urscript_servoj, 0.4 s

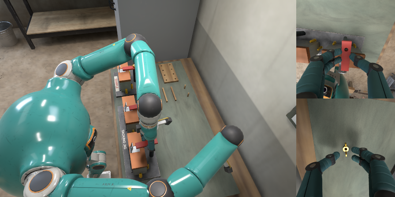R joints 122 43 -90 54 -73 90 23, 642 -143 59, -5 0 -100, -97 -23 5, 28, tips 0 -23 145, 12 22 146, -12 23 146. L joints 139 34 -78 95 -63 89 11, 392 -79 171, -1 -2 -100, 17 -99 1, 16, tips 0 17 145, 12 -16 146, -12 -16 146. Torso joints 389. Base. Camera 350 -397 854, 8 61 -79, 99 -11 1
servoj([2.1228, 0.7542, -1.5631, 0.9490, -1.2675, 1.5646, 0.4024]) # right
rq_move(198) # right
set_thumb([0.000, -0.023, 0.145]) # right
set_index([0.012, 0.022, 0.146]) # right
set_middle([-0.012, 0.023, 0.146]) # right
servoj([2.4327, 0.5945, -1.3627, 1.6519, -1.1082, 1.5594, 0.1898]) # left
rq_move(222) # left
set_thumb([0.000, 0.017, 0.145]) # left
set_index([0.012, -0.016, 0.146]) # left
set_middle([-0.012, -0.016, 0.146]) # left
set_torso([0.389])
set_base([0.000, 0.000, 0.0000])

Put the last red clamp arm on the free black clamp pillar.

servoj([2.4124, 0.6134, -1.3571, 1.6773, -1.1161, 1.5328, 0.1920]) # left
rq_move(252) # left
set_thumb([0.000, -0.002, 0.136]) # left
set_index([0.012, 0.000, 0.140]) # left
set_middle([-0.012, 0.000, 0.140]) # left
set_base([0.000, 0.000, 0.0001])
